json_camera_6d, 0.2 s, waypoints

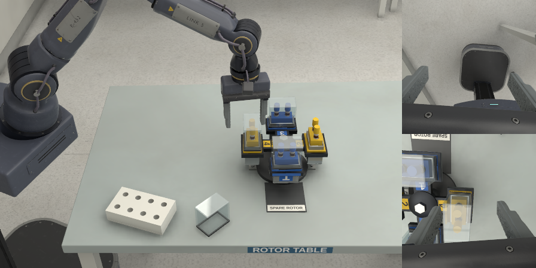R 110 -33 1324, 5 81 59, -99 10 -4, 75. L -591 -501 1680, 5 77 63, 89 26 -38, 110. Base. Camera 1015, -5 -77 -64
{"right": {"position": [0.110, -0.033, 1.324], "rotation": [0.092, 0.580, -0.810, -0.994, 0.096, -0.044], "gripper": 0.075}, "left": {"position": [-0.591, -0.501, 1.680], "rotation": [0.455, -0.583, 0.673, 0.889, 0.256, -0.379], "gripper": 0.110}, "base": [0.000, 0.000, 0.000]}

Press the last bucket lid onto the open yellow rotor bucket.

{"right": {"position": [0.094, -0.013, 1.304], "rotation": [0.190, 0.532, -0.825, -0.979, 0.160, -0.123], "gripper": 0.088}, "left": {"position": [-0.591, -0.501, 1.680], "rotation": [0.455, -0.584, 0.672, 0.889, 0.255, -0.380], "gripper": 0.110}, "base": [0.000, 0.000, 0.000]}
